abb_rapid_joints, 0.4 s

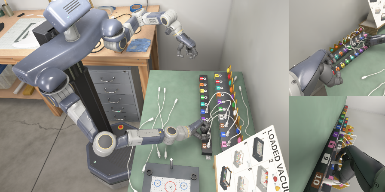R joints 10 64 -93 49 -21 9 20, 694 84 54, 87 20 -46, -19 98 7, 1, tips 17 34 107, 21 55 108, 6 45 63, -10 43 56, -22 42 51. L joints 91 87 -69 111 87 -72 34, 440 350 260, 5 -25 -97, -99 -17 -1, 16, tips 17 -25 106, 17 -69 108, 6 -43 74, -10 -41 66, -21 -39 59. Torso joints 554. Base. Camera 792 -530 1032, -41 53 -74, 85 51 -11
T_ROB_R: MoveAbsJ [10.2,64.2,-92.7,49.2,-21.3,9.1,20.1], vmax, fine, tool0;
T_ROB_R: g_MoveTo 0.8;
T_ROB_R: Set_thumb [17.1,34.3,106.6];
T_ROB_R: Set_index [20.8,55.5,108.1];
T_ROB_R: Set_middle [6.0,44.7,62.7];
T_ROB_R: Set_ring [-10.1,42.8,55.6];
T_ROB_R: Set_little [-21.9,42.0,50.9];
T_ROB_L: MoveAbsJ [91.0,86.7,-68.6,110.5,87.3,-71.9,34.2], vmax, fine, tool0;
T_ROB_L: g_MoveTo 16.4;
T_ROB_L: Set_thumb [16.8,-25.0,106.4];
T_ROB_L: Set_index [16.9,-69.4,107.7];
T_ROB_L: Set_middle [6.4,-43.4,74.2];
T_ROB_L: Set_ring [-9.9,-40.5,65.8];
T_ROB_L: Set_little [-21.4,-39.5,59.2];
Set_torso [553.7];
Set_base [0.0,0.0,0.0];

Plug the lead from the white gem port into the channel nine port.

T_ROB_R: MoveAbsJ [10.0,62.7,-91.1,47.5,-21.9,10.3,18.4], vmax, fine, tool0;
T_ROB_R: g_MoveTo 0.0;
T_ROB_R: Set_thumb [20.1,54.3,94.6];
T_ROB_R: Set_index [22.4,36.6,95.2];
T_ROB_R: Set_middle [6.0,44.8,62.7];
T_ROB_R: Set_ring [-10.6,42.4,56.1];
T_ROB_R: Set_little [-21.2,41.1,51.5];
T_ROB_L: MoveAbsJ [90.8,86.7,-68.7,110.4,87.2,-71.9,34.2], vmax, fine, tool0;
T_ROB_L: g_MoveTo 16.6;
T_ROB_L: Set_thumb [16.6,-24.3,106.0];
T_ROB_L: Set_index [16.8,-69.6,107.2];
T_ROB_L: Set_middle [6.4,-43.1,74.6];
T_ROB_L: Set_ring [-9.9,-40.6,65.7];
T_ROB_L: Set_little [-21.2,-39.5,59.2];
